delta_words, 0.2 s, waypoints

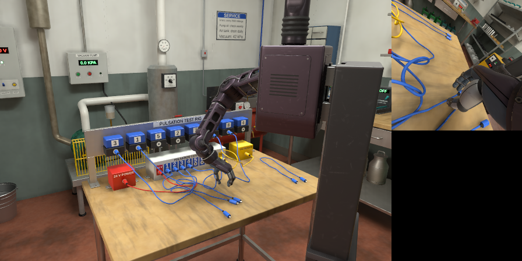R 118 534 1058, 4 100 5, 99 -3 -11, 25, tips 13 21 104, 17 58 105, 3 58 105, -11 59 102, -23 61 92. Base. Camera 1414, 0 28 96, 100 0 0

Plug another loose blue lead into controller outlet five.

R right 20 down 4 near 5t500500500i500500500m500500500r500500500l500500500 B500500500
